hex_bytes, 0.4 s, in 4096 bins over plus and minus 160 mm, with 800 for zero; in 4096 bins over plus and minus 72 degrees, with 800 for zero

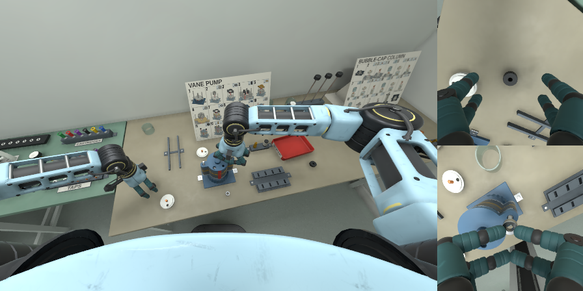R 45 499 258, 0 100 0, 95 0 -31, 8, tips 19 -12 109, 19 12 108, -19 6 108, -19 -6 108. L -307 599 198, 0 100 0, -66 0 75, 89, tips 18 53 131, 19 -52 131, -19 -52 131, -19 52 132. Base. Head 0 57. Camera 1448, 0 84 54, 100 0 0

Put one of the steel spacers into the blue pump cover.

8008008927F27F9800FFF800800800800800800800800800800800800800800800800800800344800800800800800800800800800800800800800800800800800
